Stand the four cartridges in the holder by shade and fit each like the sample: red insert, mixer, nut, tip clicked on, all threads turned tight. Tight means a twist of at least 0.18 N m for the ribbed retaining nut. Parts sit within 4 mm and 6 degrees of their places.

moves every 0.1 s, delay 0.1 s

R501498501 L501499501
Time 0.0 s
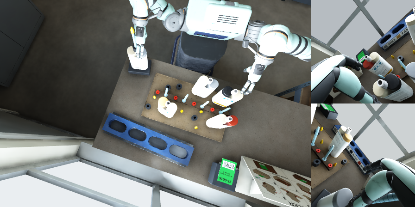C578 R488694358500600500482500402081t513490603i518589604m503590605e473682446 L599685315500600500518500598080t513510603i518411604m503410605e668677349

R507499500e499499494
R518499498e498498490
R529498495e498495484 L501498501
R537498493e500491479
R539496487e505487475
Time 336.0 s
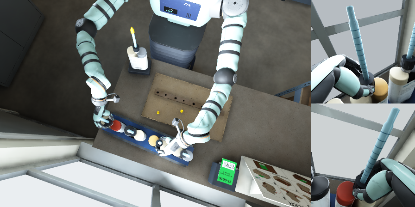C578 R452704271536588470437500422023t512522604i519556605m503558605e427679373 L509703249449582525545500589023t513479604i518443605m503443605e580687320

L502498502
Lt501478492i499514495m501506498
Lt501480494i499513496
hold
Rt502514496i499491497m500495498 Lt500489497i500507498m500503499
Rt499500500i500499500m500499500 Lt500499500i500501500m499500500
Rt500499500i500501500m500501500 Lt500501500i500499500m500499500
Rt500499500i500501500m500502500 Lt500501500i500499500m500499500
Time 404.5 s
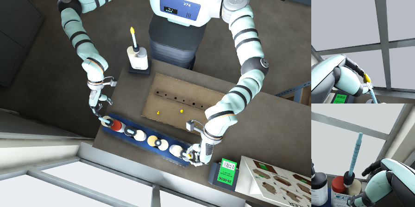C578 R451693286535589469436499424035t513506604i513571605m505536563e417659383 L535667238454588486473502596006t514473604i513446605m506462552e596659319

R527501524501489502500t500511500e496496507 L506489503t500503500i500497500
R531503521501488502500t500509499m500500499 L511482505i500499500
R533505516501486502500t500499500i500499500 L513484506500501500500t500504500i500499500m500501504
R534508512501486502500t500502500i500496500 L515493507500503500500t500504500i500499500m500502506
R534511507501486502500t500503500 L515509509500506500500m500501506
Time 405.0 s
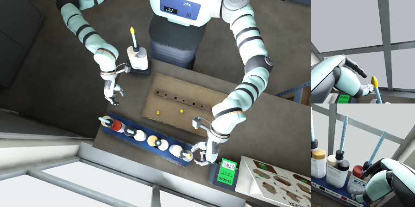C578 R466695297537590478455497411020t513516604i513561605m505536562e415658387 L539662240454588486475502597010t513477604i513444605m506463555e599656319

R534513504501485502500 L517525511500508500500i500499500m499500505
R533516502501485502500t500507499i500493499 L519537513501512500500m500500502
R531519500501485503500t501517496i502483495m500500498 L519543514501517500500m500500502
R528522498500485503500t500502500i500498500m501500500 L518546514501520500500m500500502
R525525496500485502500t500495501i499507501m500500501 L517547514501521500500
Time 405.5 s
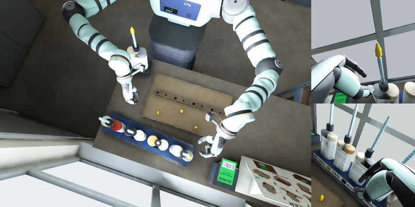C578 R485706298536593491484497401000t513529603i514548603m505536561e420665378 L550683247452588500501501600013t513479604i513442605m505464561e618670324

R522527495501485502500 L516548514501522500500
R520529494501485502500i499505501 L515548514501523500500
R518529493500486502500 L514547514500523500500
R516530493500487502500 L513548514500523500500
R514531493500487502500 L513548514501523500500
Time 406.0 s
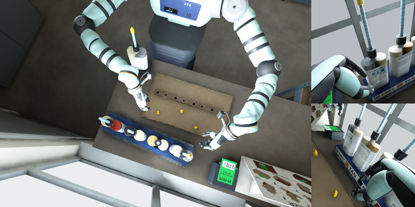C578 R496721295533594502509498400014t513521604i513558605m505536562e426674372 L557707254456588518539501592013t513479604i513442605m505464562e625683328

R513532493500488502500 L512548514501522500500
R511532494500490502500 L511548514500521500500
R510531495500491501500 L510548515500520499500
R509528496499492501500e516517493 L509546515500517499500
R507524498499494501500 L506542514500513500500
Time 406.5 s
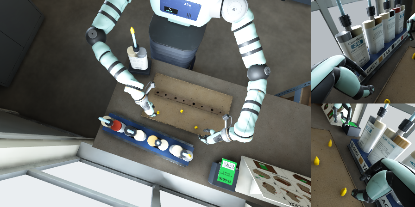C578 R503741291529595509531500405014t513521604i513558605m505536562e437687366 L565737263467587536573500568013t513479604i513442605m505464562e621700331

R505519500500496501500 L503533513500509500500
R504513502 L500523510499506499500
R502505502500499500500 L499511506
L499502503
L499498502
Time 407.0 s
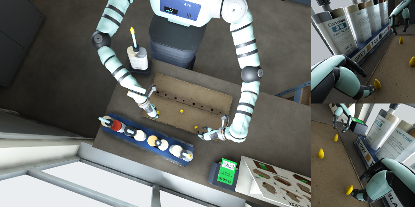C578 R505748290527596511535500406014t513521604i513558605m505536562e441691365 L565749267471588538579500561013t513479604i513442605m505464562e618705332

R500499502
R500500502 L499499502
R501506503499500500500 L496505504
R503513503 L493510507501500500500
R504516503 L493512508
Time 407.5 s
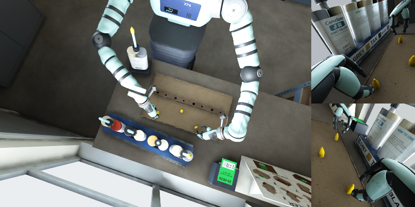C578 R505751291527596510535500406014t513521604i513558605m505536562e441693366 L564752268471587539579500561013t513479604i513442605m505464562e618706333

R504514503 L495513508
R503511503 L496511507
R503508503 L496506505
L498502504
R500500502
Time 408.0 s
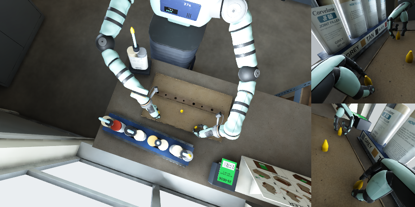C578 R507757291527596510535500406014t513521604i513558605m505536562e444696366 L562757270471587539579499561013t513479604i513442605m505464562e617709334

hold
hold
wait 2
R498498501
L499497501
hold
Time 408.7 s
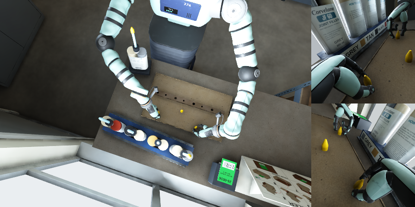C578 R507757291528596510535500406014t513521604i513558605m505536562e443696366 L562757270471587539579499561013t513479604i513442605m505464562e617709334

hold
hold
Rt500505500i500495500 L500499502500499500500t500497501i500503501
R500498502 L500500502
Ri500494500 Lt500496500i500504500
Rt500504500i501494500 Lt499495500i500507500
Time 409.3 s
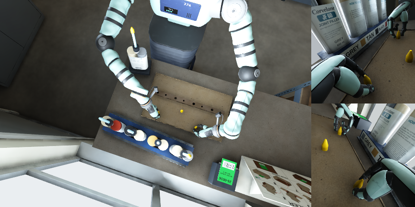C578 R507757291527596510535500406008t513524604i513554606m505536562e443696366 L562758270470587539579499561010t513477605i513445606m505464562e617710335

Ri501494500 Lt499495500
Rt500499500i500498499 Lt500495500i501506500
Rt500504499i500495498m500500499 Lt501497499i501504499
R500497502t501510497i501491496m500500497 Lt501493497i502509496m500500499
R500492502t501513496i502489496 L500493501t501488496i502513495m500500497
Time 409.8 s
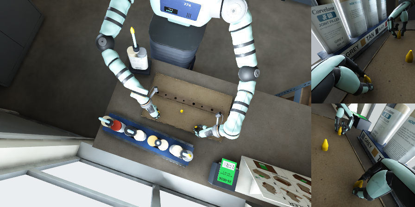C578 R507757291527596510535500406006t513525604i513550605m505536562e443696366 L562758270470587539579499561004t513474605i513449606m505464562e617710335

R499485501m500500497 L499487502t501487496
R499477501500502500500m500500497 L498483501499499500500m500500497
R499470502500505500500 L496481500500498500500m500500497e504491497
R497460502500508500500t501508498i501493498m500500497 L492474498500495501500
R495451501500511500500t500505499i500496499 L487467496500493501500m500500497
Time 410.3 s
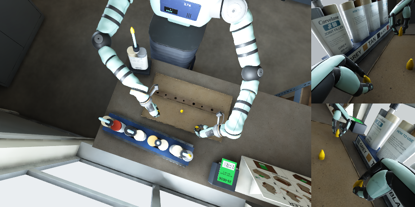C578 R507746291528596508530500405004t513526604i514549605m505537557e441691365 L561750270469587538577499564003t513473604i514450605m505464557e620707334

R494447501500513500500t500506499i500495499m500500497 L484462495500491500500
R493445500500515500500t501507498i501493498e494464498 L482459494500488500500
R492445500500517500500t501508497i502491497m500501498e497462498 L481458494500486500500m500500498
R491445500500518500500t501510497i502490497 L481458494500486500500
R490445499500519500500m500501499 L480458493500485500500
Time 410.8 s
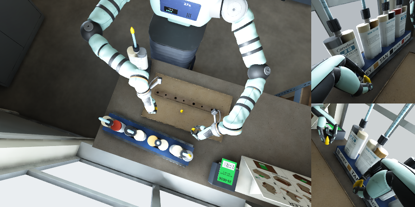C578 R503717290529596500502499400005t513526604i514550605m505537554e435673365 L551730265462587531562499578003t513473604i514450605m505463554e623698332

R489445498500520500500t501511497i501489496 L480459493500484500500m500499499
R487446498500521500500 L480459493500483501500
R486447498500521500500 L480459493499482501500
R482448497500521500500 L479459494499482500500
R478450496500521500500 L478459494500483500500
